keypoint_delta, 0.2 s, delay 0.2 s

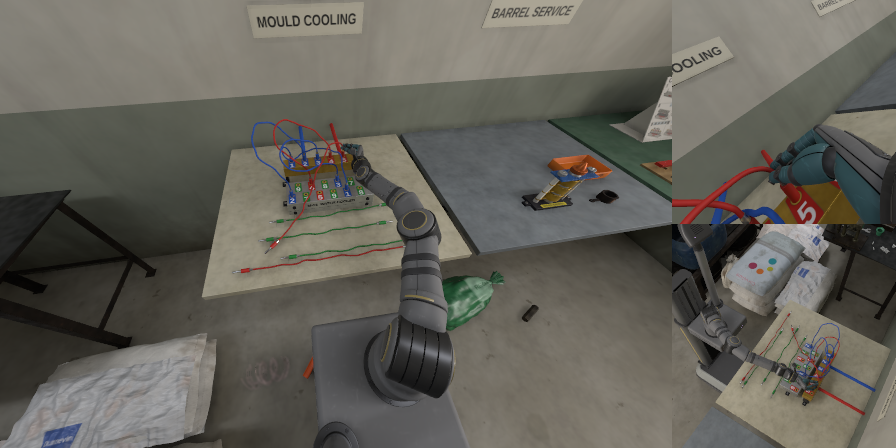R 33 520 814, -75 14 64, 65 0 76, 0, tips 12 33 106, 18 45 106, 1 47 105. Base. Head -9 52. Camera 675, 0 78 62, 100 0 0

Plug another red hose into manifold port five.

R502501497488501485513501514t500488498i502512499m505510500
